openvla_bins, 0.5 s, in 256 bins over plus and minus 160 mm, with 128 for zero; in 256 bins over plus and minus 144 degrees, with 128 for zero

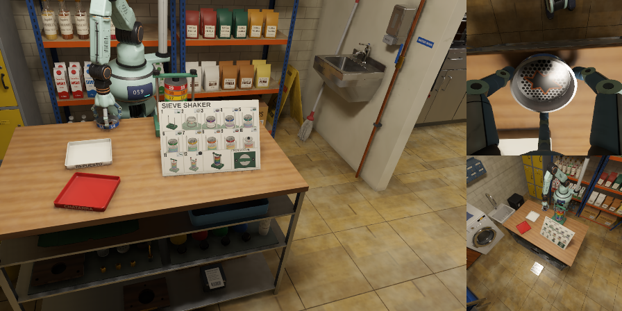R -617 -173 1644, -8 81 58, 96 22 -17, 99, tips 0 -60 146, 50 28 146, -49 28 147. Base. Camera 879, 8 -82 -57

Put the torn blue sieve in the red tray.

132 120 121 128 128 128 151 128 128 128 128 128 128 128 128 128 128 128 128
